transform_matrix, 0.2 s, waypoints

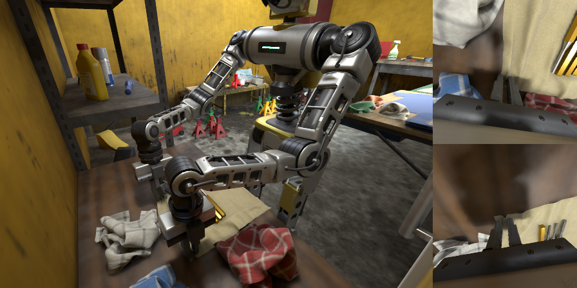R 526 2 835, 0 20 -98, -100 -3 -1, 13. L 524 218 833, 1 0 -100, -100 -3 -1, 10. Base. Camera 628 517 1269, -46 -76 -46, -85 52 -2
right matrix: 0.031 -1.000 0.003 0.526 -0.980 -0.029 0.197 0.002 -0.197 -0.009 -0.980 0.835; gripper: 0.013
left matrix: 0.028 -1.000 0.011 0.524 -1.000 -0.028 0.004 0.218 -0.004 -0.011 -1.000 0.833; gripper: 0.010
base: 0.000 0.000 0.000

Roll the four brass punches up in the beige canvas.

right matrix: 0.028 -1.000 -0.008 0.523 -0.980 -0.029 0.197 0.001 -0.197 0.002 -0.980 0.831; gripper: 0.009
left matrix: 0.028 -1.000 0.000 0.521 -1.000 -0.028 0.004 0.219 -0.004 0.000 -1.000 0.829; gripper: 0.007
